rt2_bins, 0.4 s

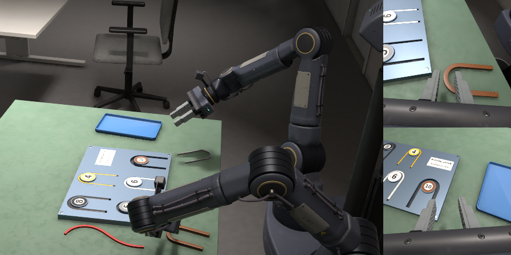R 411 -451 135, 80 7 -60, 15 -99 8, 36. L 481 -14 57, -35 -69 -64, -89 45 0, 23. Camera 659 1161 989, -16 -86 -48, -99 14 8

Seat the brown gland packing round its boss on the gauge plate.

0 74 82 136 134 125 77 164 128 128 128 128 128 128 201
